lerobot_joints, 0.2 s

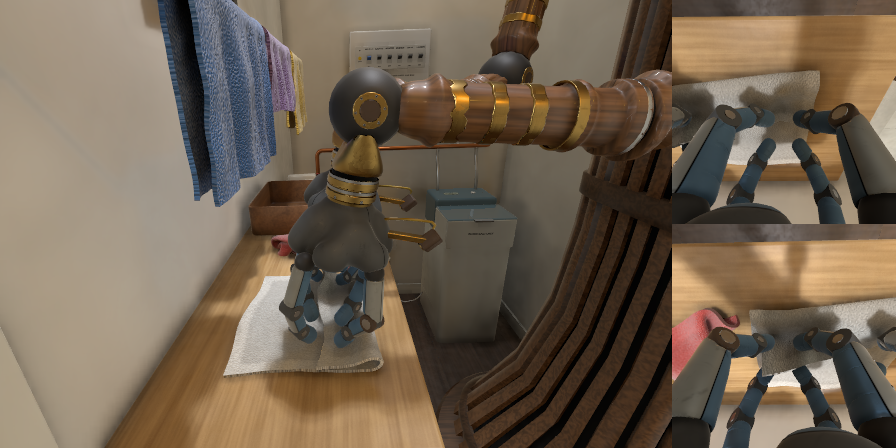R joints -36 11 -4 81 -7 -83 -5, 563 95 908, 20 -1 -98, 70 70 14, 41, tips 0 -30 179, 30 0 179, 0 30 179, -30 0 179. L joints 9 -4 -8 98 0 -83 -46, 563 249 907, 20 0 -98, -70 70 -14, 40, tips 0 30 179, 30 0 178, 0 -30 178, -30 0 178. Torso joints 668. Base. Camera 534 632 1202, 3 -93 -36, -100 -2 -3
{"right_j1.pos": -35.5, "right_j2.pos": 11.1, "right_j3.pos": -3.6, "right_j4.pos": 80.7, "right_j5.pos": -6.9, "right_j6.pos": -82.9, "right_j7.pos": -5.2, "right_grip.pos": 21, "right_thumb_x.pos": 0.0, "right_thumb_y.pos": -30.4, "right_thumb_z.pos": 178.6, "right_index_x.pos": 30.0, "right_index_y.pos": 0.0, "right_index_z.pos": 178.5, "right_middle_x.pos": 0.2, "right_middle_y.pos": 29.9, "right_middle_z.pos": 178.9, "right_ring_x.pos": -29.7, "right_ring_y.pos": 0.1, "right_ring_z.pos": 178.6, "left_j1.pos": 9.3, "left_j2.pos": -4.1, "left_j3.pos": -7.8, "left_j4.pos": 98.4, "left_j5.pos": -0.4, "left_j6.pos": -82.9, "left_j7.pos": -46.3, "left_grip.pos": 21, "left_thumb_x.pos": 0.0, "left_thumb_y.pos": 30.0, "left_thumb_z.pos": 178.6, "left_index_x.pos": 29.8, "left_index_y.pos": -0.2, "left_index_z.pos": 178.3, "left_middle_x.pos": 0.0, "left_middle_y.pos": -29.9, "left_middle_z.pos": 178.5, "left_ring_x.pos": -29.9, "left_ring_y.pos": 0.1, "left_ring_z.pos": 178.3, "t1.pos": 667.8, "forward.pos": 0.0, "left.pos": 0.0, "turn_left.pos": 0.0}

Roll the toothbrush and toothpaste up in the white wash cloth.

{"right_j1.pos": -35.5, "right_j2.pos": 11.1, "right_j3.pos": -3.7, "right_j4.pos": 80.8, "right_j5.pos": -7.1, "right_j6.pos": -82.7, "right_j7.pos": -5.2, "right_grip.pos": 25, "right_thumb_x.pos": 0.0, "right_thumb_y.pos": -35.4, "right_thumb_z.pos": 178.6, "right_index_x.pos": 36.0, "right_index_y.pos": 0.0, "right_index_z.pos": 178.5, "right_middle_x.pos": 0.2, "right_middle_y.pos": 35.9, "right_middle_z.pos": 178.9, "right_ring_x.pos": -35.7, "right_ring_y.pos": 0.1, "right_ring_z.pos": 178.6, "left_j1.pos": 9.3, "left_j2.pos": -4.2, "left_j3.pos": -7.7, "left_j4.pos": 98.6, "left_j5.pos": -0.4, "left_j6.pos": -82.5, "left_j7.pos": -46.4, "left_grip.pos": 26, "left_thumb_x.pos": 0.0, "left_thumb_y.pos": 36.0, "left_thumb_z.pos": 178.6, "left_index_x.pos": 35.8, "left_index_y.pos": -0.2, "left_index_z.pos": 178.3, "left_middle_x.pos": 0.0, "left_middle_y.pos": -35.9, "left_middle_z.pos": 178.5, "left_ring_x.pos": -35.9, "left_ring_y.pos": 0.1, "left_ring_z.pos": 178.3, "t1.pos": 667.8, "forward.pos": 0.2, "left.pos": 0.0, "turn_left.pos": 0.0}
